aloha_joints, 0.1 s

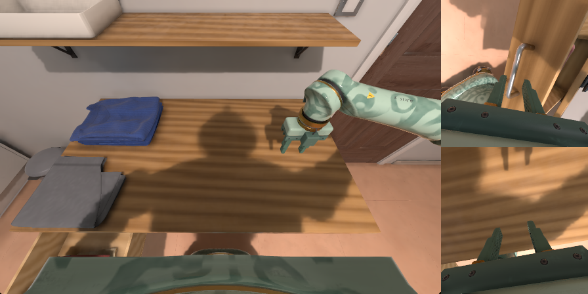R joints 82 53 -84 115 -135 108 27, 431 -230 940, 1 0 -100, 1 -100 0, 48. L joints -59 43 -37 55 31 81 -111, -142 476 689, 68 1 -73, 73 1 68, 31. Torso joints 332. Base. Head 0 54. Camera 140 0 1358, 58 0 -81, 0 -100 0
[-1.029, 0.748, -0.646, 0.955, 0.535, 1.416, -1.932, 0.28, 1.439, 0.917, -1.466, 2.014, -2.363, 1.878, 0.478, 0.44, 0.332, 0.000, 0.000, 0.000, -0.001, 0.950]

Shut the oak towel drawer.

[-0.963, 0.727, -0.652, 0.914, 0.537, 1.380, -1.900, 0.28, 1.439, 0.917, -1.466, 2.014, -2.363, 1.877, 0.478, 0.44, 0.332, 0.000, 0.000, 0.000, -0.001, 0.950]
